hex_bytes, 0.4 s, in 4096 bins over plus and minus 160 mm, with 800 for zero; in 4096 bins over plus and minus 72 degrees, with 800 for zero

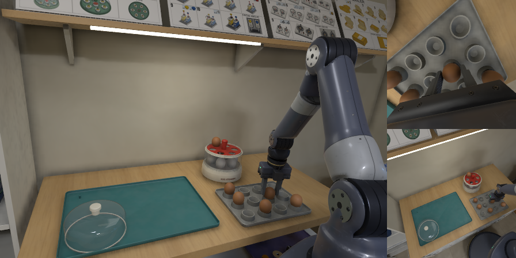R 334 496 853, 0 100 8, 100 0 5, 44. Base. Camera 540, 2 29 96, 100 -7 0

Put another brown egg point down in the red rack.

8397E1727800800800AAB800800800
